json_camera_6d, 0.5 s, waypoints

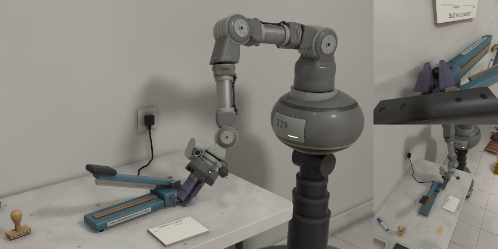R -7 223 1543, -57 82 -5, -59 -45 -67, 18. Camera 706, 0 -95 -30
{"arm": {"position": [-0.007, 0.223, 1.543], "rotation": [0.570, 0.355, -0.741, -0.588, -0.453, -0.669], "gripper": 0.018}}

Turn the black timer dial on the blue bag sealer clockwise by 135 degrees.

{"arm": {"position": [-0.006, 0.224, 1.545], "rotation": [0.545, 0.322, -0.774, -0.417, -0.697, -0.583], "gripper": 0.000}}
